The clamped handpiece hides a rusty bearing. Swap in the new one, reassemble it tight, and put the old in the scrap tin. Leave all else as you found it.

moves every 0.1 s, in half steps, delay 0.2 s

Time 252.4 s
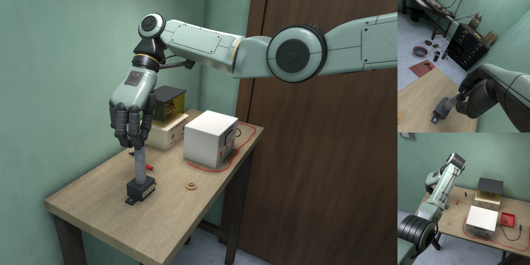C527 R468582395499600500465500406024t519534648i531578650m508578650r487549580e548523381

Rt500504500i500496500m500495500
hold
R500500500500502500500t500503500i500496500m500495500
Rt500499500i500496500m500495500
R500500500500502500500i500495500m500495500
R500500500500506500500t500501500i500499500m499500500
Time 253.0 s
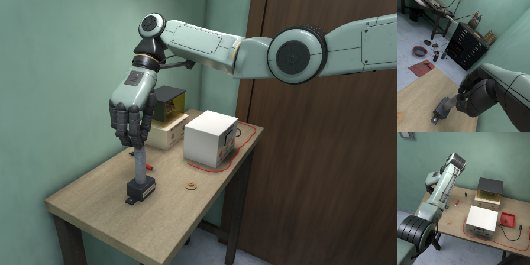C527 R468582395499600500464500407016t520537649i531574650m508572650r487549580e548524381

R500500500500510500500t501511497i499496498m499496497r500500498
R501500501500516500500t502522493i498491496m499492495r500500496
R500500500500524500500t502524492i498489496m500490495
R500500500500536500500t502517495i498491497m500494498r500500496
R500498500500544500500t503519494i498490497m500493497r500500497
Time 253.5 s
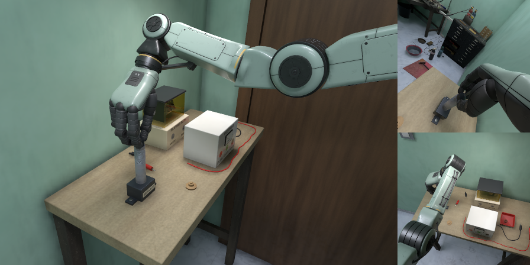C527 R468582395499600500457500410012t519539648i531572650m508569648r487549578e550530380

R500498500500550500500t505522493i498489496m499491496r500500497
R500500500500558500500t507525492i498488496m499489495r500501497
R500500500500562500500t508525491r500501497
R500500500500562500500m500488494r500501497
R499500499500562500500t510524491r500501497
